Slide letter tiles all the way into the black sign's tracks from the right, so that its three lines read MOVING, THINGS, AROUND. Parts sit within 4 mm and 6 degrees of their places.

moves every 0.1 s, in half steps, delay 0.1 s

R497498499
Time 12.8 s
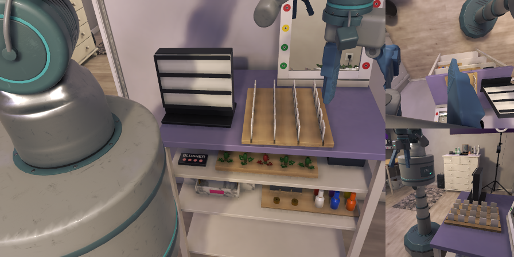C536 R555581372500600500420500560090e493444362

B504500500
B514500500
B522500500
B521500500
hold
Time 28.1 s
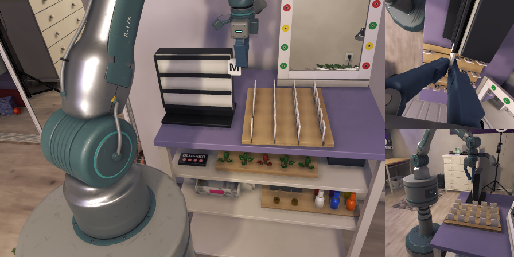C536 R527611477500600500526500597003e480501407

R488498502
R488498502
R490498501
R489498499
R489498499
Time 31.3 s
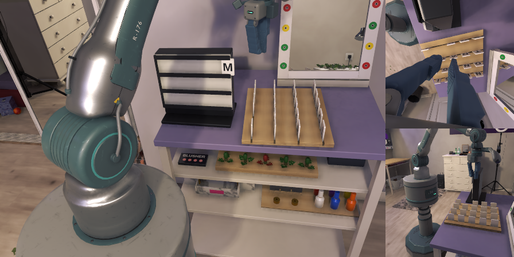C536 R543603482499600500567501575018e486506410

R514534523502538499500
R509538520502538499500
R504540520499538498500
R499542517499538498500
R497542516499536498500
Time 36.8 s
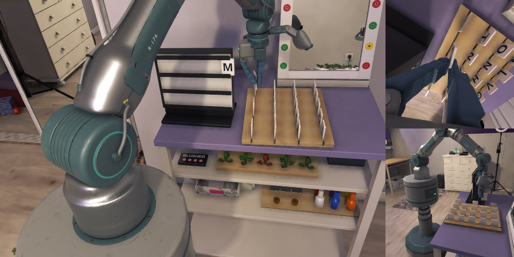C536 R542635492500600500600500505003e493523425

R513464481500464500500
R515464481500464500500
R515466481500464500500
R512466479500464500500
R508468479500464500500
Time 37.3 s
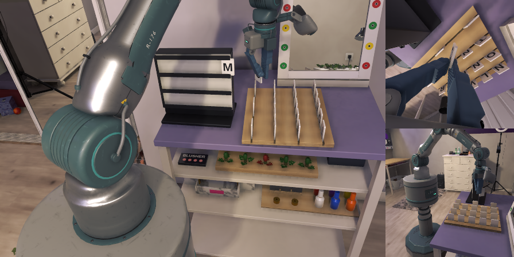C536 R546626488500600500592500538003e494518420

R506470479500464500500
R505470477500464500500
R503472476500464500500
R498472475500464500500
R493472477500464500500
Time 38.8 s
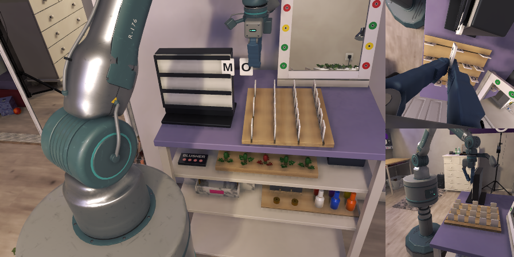C536 R536611474500600499526501597003e484503407

hold
hold
hold
R497496499
R494496500
R490496501502502499500
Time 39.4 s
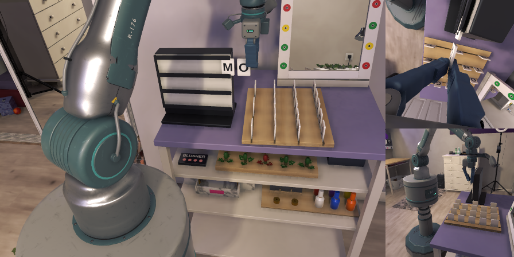C536 R535611475499600499526501597003e483502407

R487496500
R487498500
R488498502
R490498501
R490496501
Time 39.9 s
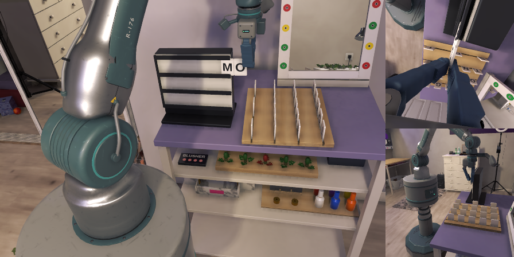C536 R532611475500600500527500596003e482502407

R488496502
R489496504
R488498502
R488498502
R488498502
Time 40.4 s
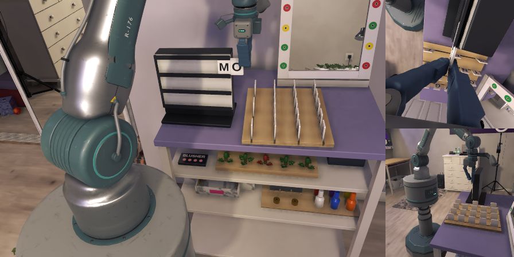C536 R529611476500600500527500596003e480501407

R487498500
R489498499
R489498499
R488498502
R488498502
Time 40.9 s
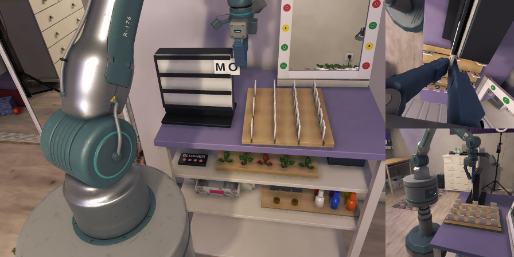C536 R527611477500600500527500596003e479501407

R487496500
R489496499
R490498501
R488498502
R489498499
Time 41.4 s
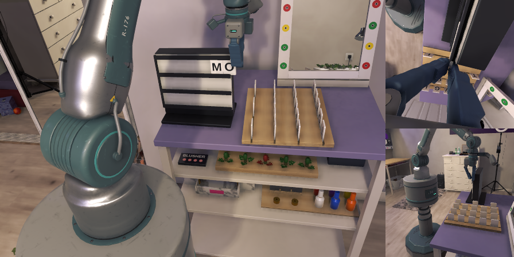C536 R524611478500600500527500596003e478500407

hold
hold
hold
R499498498500500500512
hold
hold
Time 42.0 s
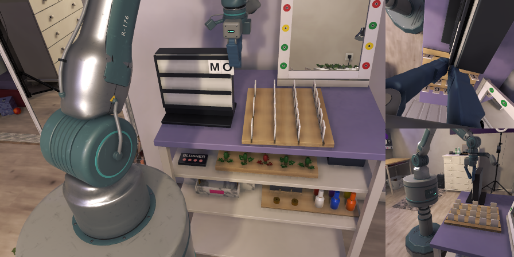C536 R523611478500600500527500596007e477500407

hold
R506496498
R516496499
R535496497500502500500
R554496493500504500500
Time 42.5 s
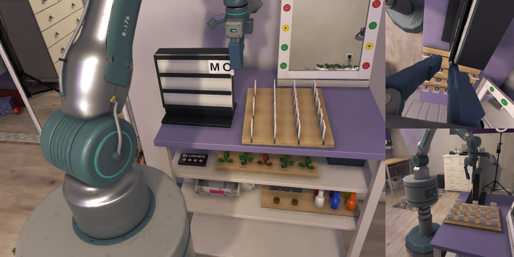C536 R524611478500600500527500596018e478500408

R566498491500512500500
R566502491500526500500
R561506493499534498500
R554506493499538498500
R553508493499538498500
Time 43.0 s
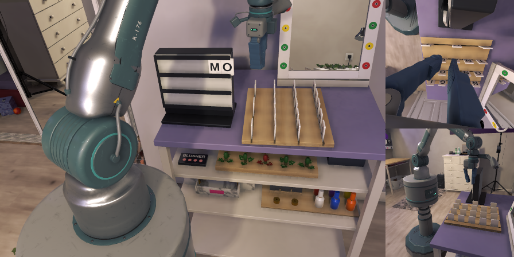C536 R542612477499600500546501589018e487505409

R551510494499538498500
R552512492499536498500
R550512492502536499500
R549512490502538499500
R549514490499538498500
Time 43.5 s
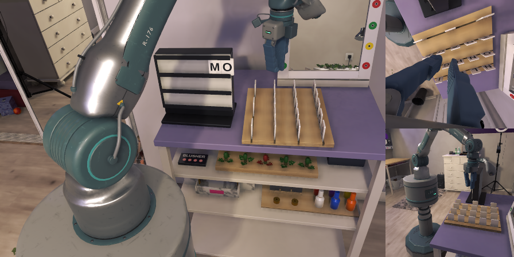C536 R554615475499600500571501570018e495511411

R549516490499536498500
R548518491499536498500
R548518491500538500500
R548520491500538500500
R547522489499536498500
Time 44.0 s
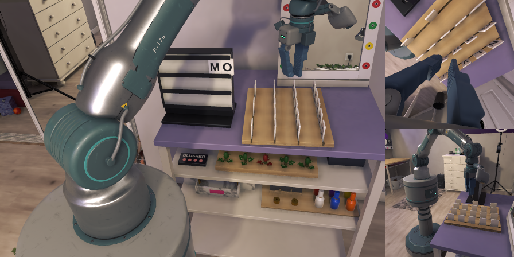C536 R569621473499600500592501538018e503519412

R545524490499536498500
R543524490499538498500
R543528490499538498500
R541532491500536500500
R537536492500536500500
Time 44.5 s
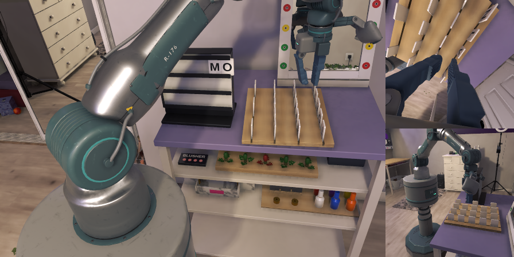C536 R581627470499600499600501508018e512528413

R535542491499532498500
R531550492499524498500
R522550495499514498500
R510538497502506499500
R502520499
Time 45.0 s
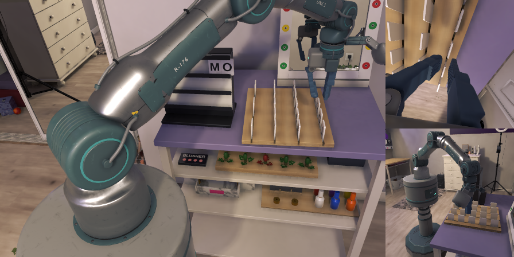C536 R590641468499600499598501482018e519540415

hold
R496500499499500498500
hold
hold
R495506497
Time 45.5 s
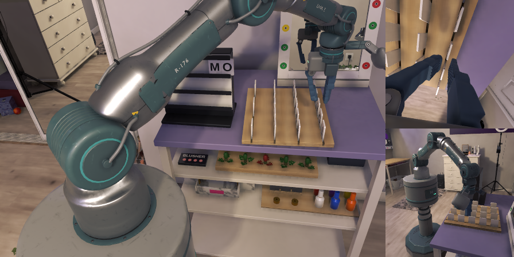C536 R590643468500600500598500482018e520541415

R494516496
R492528496
R493536498
R493534498
R494526500
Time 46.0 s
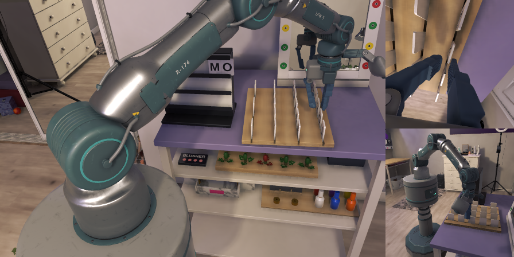C536 R589650468500600500598500482018e520543415

R494516500
R494510500
hold
hold
R496496499499500498482
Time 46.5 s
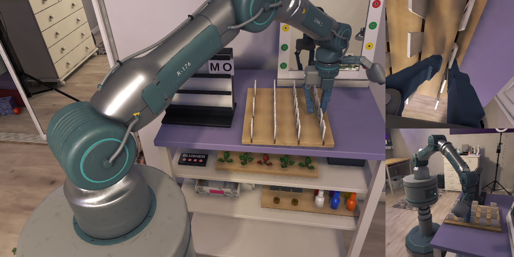C536 R589654468500600500598500482018e521545416

hold
hold
hold
R498494501
R497482499
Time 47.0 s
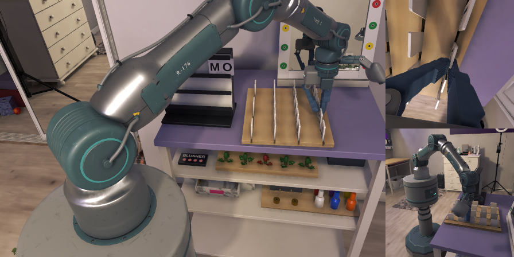C536 R588654468500600500598500482003e520545416

R496468499
R492448501500498500500
R486434502500492500500
R477434501500480500500
R471442501500470500500
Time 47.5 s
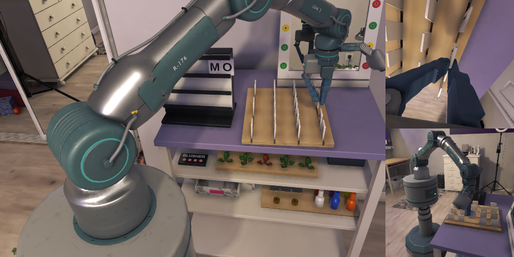C536 R587642468501600500599499486003e518539415

R468450504500464500500
R466456505500464500500
R463460503501464502500
R463460503501462502500
R461462504500462500500
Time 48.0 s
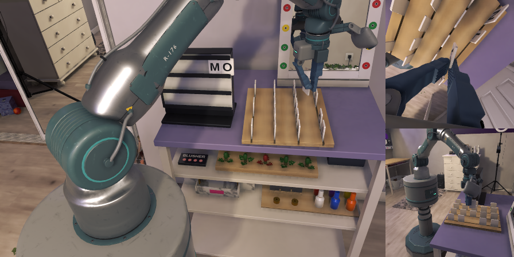C536 R579631469500600500598500519003e512528413

R459464503498462501500
R456464502498464501500
R458464501500464500500
R456466502500462500500
R456468502501462502500
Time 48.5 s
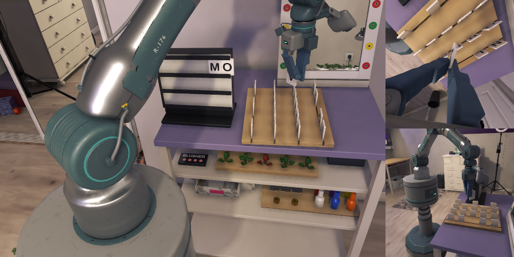C536 R568622470501600499586500551003e504519411

R454470502501464502500
R454470502500464500500
R453472503500462500500
R452476501500462500500
R452478501500464500500
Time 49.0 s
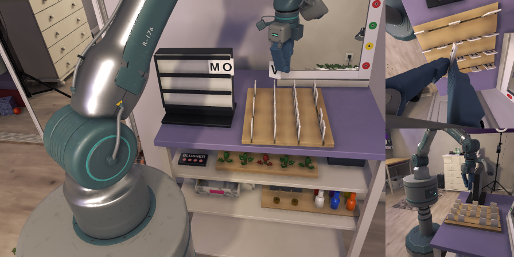C536 R557615471501600500563500578003e496511409

R451480503500464500500
R449484506499462503500
R447486507499464503500
R442490510500470500500
R439492512500478500500
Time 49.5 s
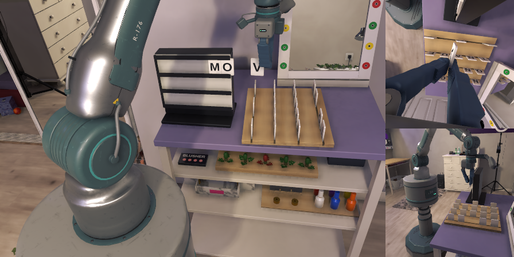C536 R543611473501600499533501594003e488505407

R449498510501488502500
R467502509501496502500
R484502503
hold
hold
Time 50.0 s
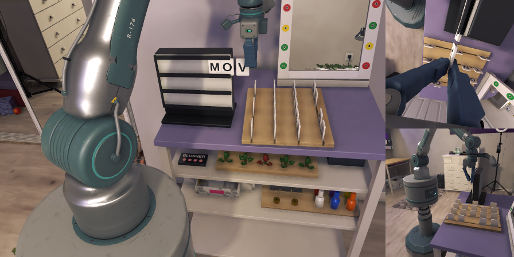C536 R534611475501600499526501597003e483502408

hold
hold
R497498499
R493498498501502502500
R489498499
R490496501
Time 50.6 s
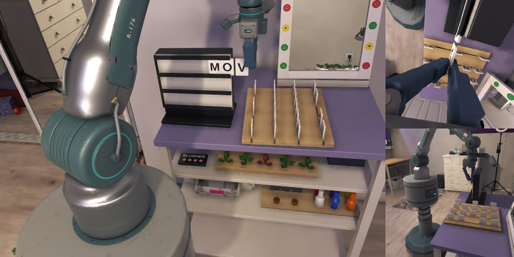C536 R533611475500600500527500596003e482502407

R488496502
R488498502
R488498502
R490496501
R490496501
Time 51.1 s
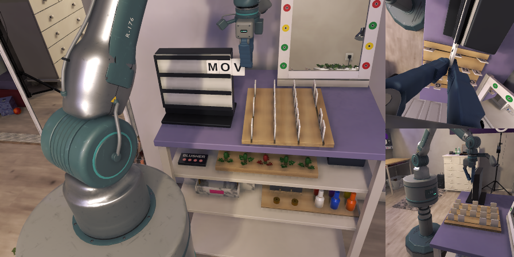C536 R531611476500600500527501596003e481502407

R488498502
R488498502
R488498502
R490496501
R489498499
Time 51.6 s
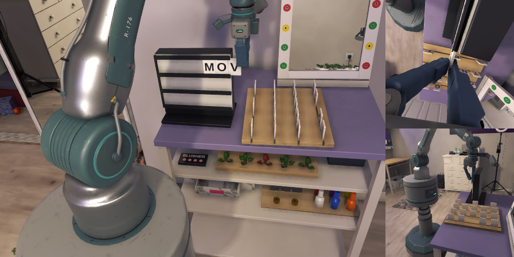C536 R528611477500600500527500596003e480501408

R489498499
R487498500
R488498502
R488498502
R490498501
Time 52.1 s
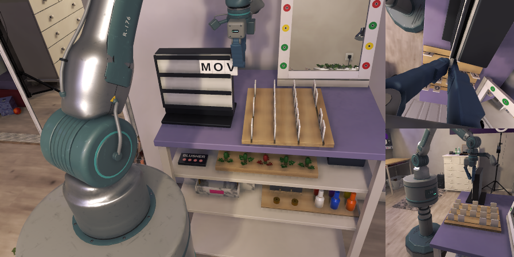C536 R525611478500600500527500596003e479501408

R489498499
R487498500
hold
R496498499
hold
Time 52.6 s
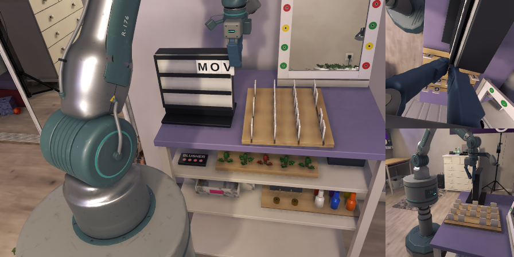C536 R523611478500600500527500596003e477500408

hold
R499498498500500500512
hold
hold
hold
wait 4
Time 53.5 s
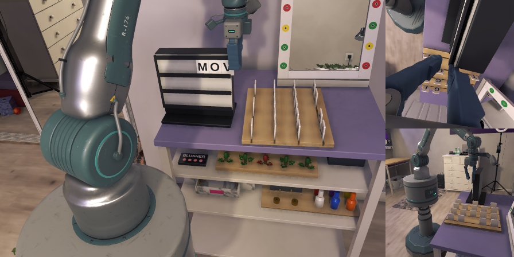C536 R523611478499600500527501596018e478500408

R504496499
R514494498
R534494493
R553496487500504500500
R565498479500512500500
R565500473499524498500
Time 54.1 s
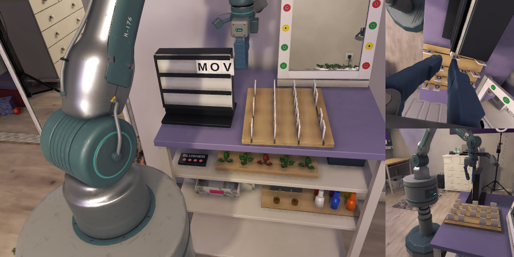C536 R529611477499600499528501596018e481502408

R560504470499534498500
R555508469501538497500
R550510467502538499500
R548510466500538500500
R547510464499538498500
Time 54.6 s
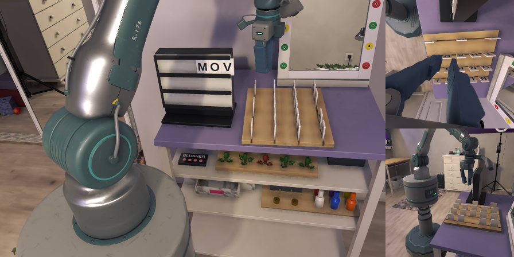C536 R545613470499600500554500584018e489504406

R545512462499538498500
R544512461499538498500
R545514462499538498500
R543516463499538498500
R540516462500538500500
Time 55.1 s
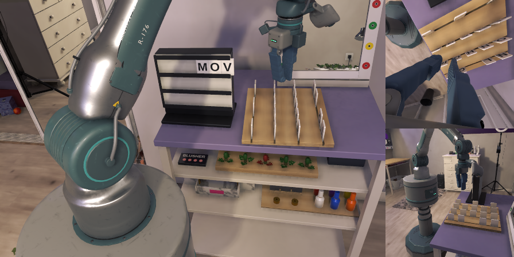C536 R558616460500600500580500560018e495507403

R540516460500536500500
R540518460497536499500
R540520462497538499500
R539522464499538498500
R538524462499538498500
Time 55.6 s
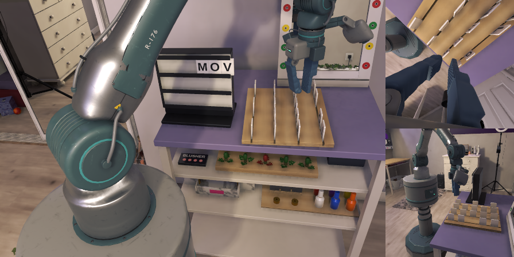C536 R569622450499600499596501529018e503510400

R536528463500538500500
R533532466500538500500
R531538467499536498500
R528546470499532498500
R525554473499524498500
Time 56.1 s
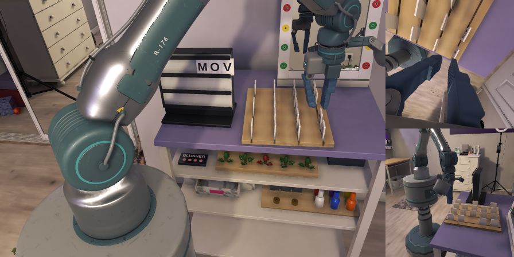C536 R580631440499600500600501494018e510515398

R517552482499514498500
R507538489
R501520496
R497506499
R498498501500500500500
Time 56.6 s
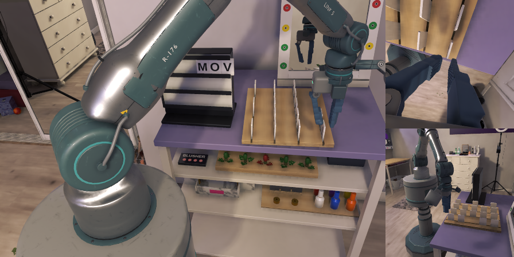C536 R584643436500600500598500482018e516521398

hold
hold
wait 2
R494498502
hold
hold
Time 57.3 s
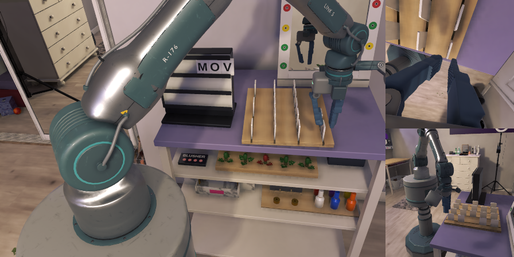C536 R584643436500600500598500482018e516522398

R497496499
hold
R497498499
R497506499
R497518499
R496528499
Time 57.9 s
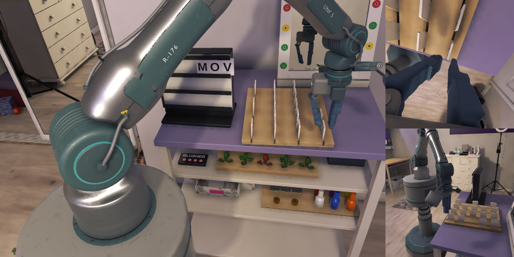C536 R584644436500600500598500482018e516522399

R494534500
R494532500
R494526500
R494516500
R494508500
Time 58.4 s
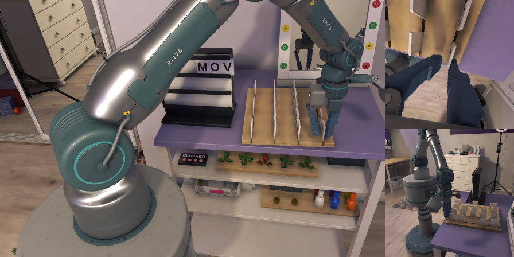C536 R583653436500600500598500482018e519526400

hold
R498498501
R498498501500500500482
hold
hold
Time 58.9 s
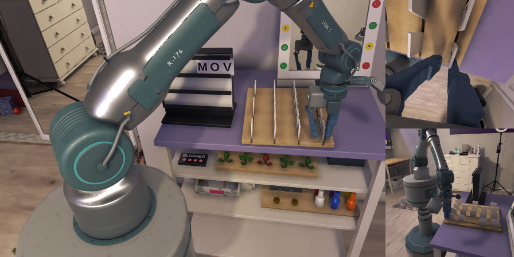C536 R583654437500600500598500482018e519527400

hold
R497496499
hold
R497494499
R497482499
R498466501
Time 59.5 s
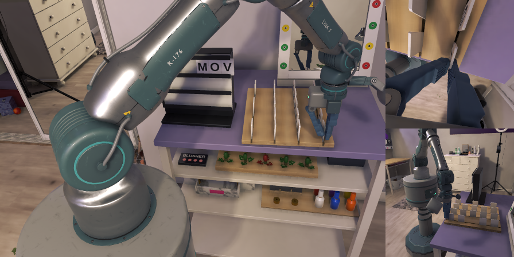C536 R582653436500600500598500482003e519526400

R493444504500496500500
R486428509500490500500
R478428518500480500500
R473442521500470500500
R470454524500464500500
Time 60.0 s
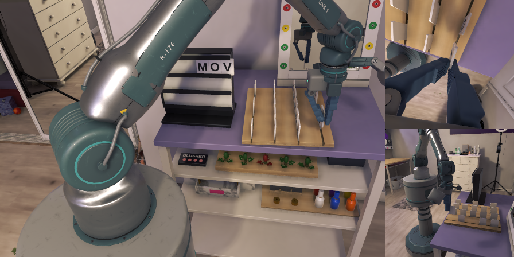C536 R580639438500600500599500489003e513519399

R468458525500462500500
R468458525500462500500
R467460528501462502500
R465462528501462502500
R463466529500464500500
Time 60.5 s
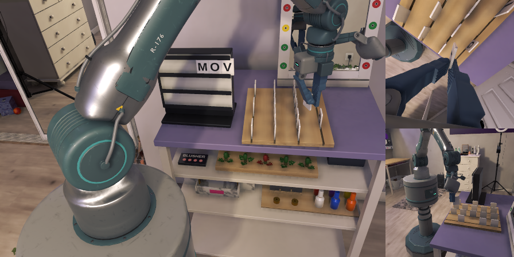C536 R573629445500600500597500524003e506512400

R464466531502464499500
R464466531500462500500
R464468531500462500500
R462470531501464502500
R462472531501464502500
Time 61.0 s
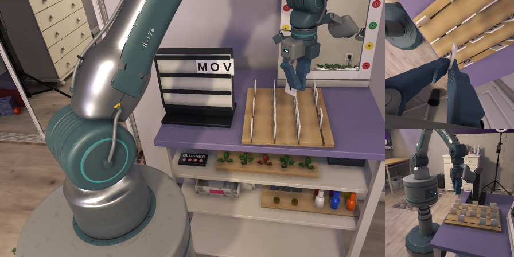C536 R564620454500600499583500556003e499508402

R461472534500464500500
R460474532500462500500
R458476533500462500500
R458478533503464501500
R455480531503464501500
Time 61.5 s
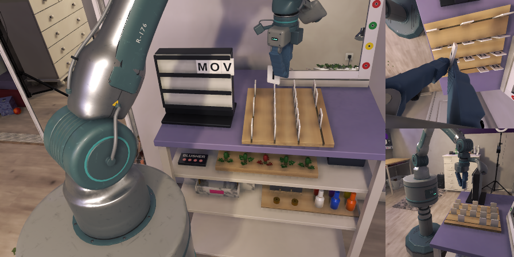C536 R554614462500600499559501581003e492505404

R455484529500464500500
R453486530500464500500
R447492532501470502500
R443496531501478502500
R453500524500488500500
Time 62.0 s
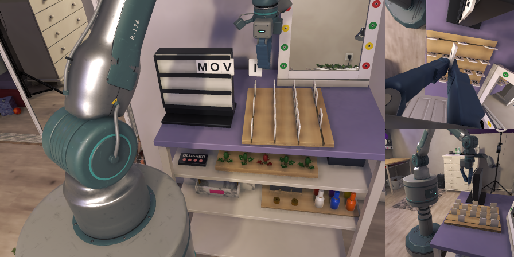C536 R542610471500600500530500595003e486503406

R469500514
R485500505
hold
hold
hold
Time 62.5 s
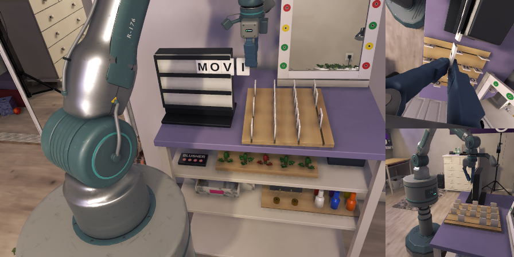C536 R534611475500600499525500597003e483502407

hold
hold
R501498496
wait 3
R497498499
R494498502500502500500
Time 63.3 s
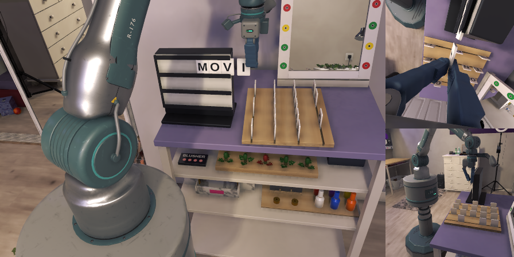C536 R535611475500600499525500597003e483502407

R492498502
R490498501500502500500
R487498500
R487498500
R488498502
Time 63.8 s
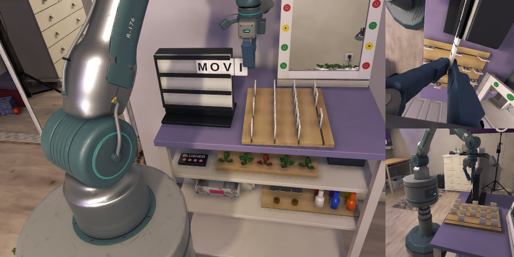C536 R532611476500600499527501596003e482502408

R490498501
R490496501
R488496502
R488496502
R488498502
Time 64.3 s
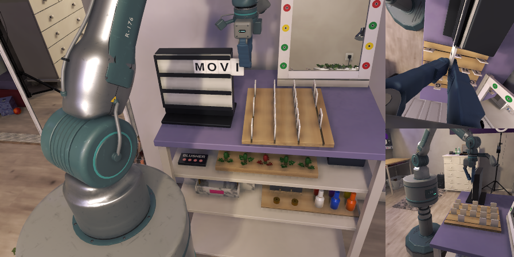C536 R530611476500600499527501596003e481501408

R488498502
R488498502
R489498499
R489498499
R487498500
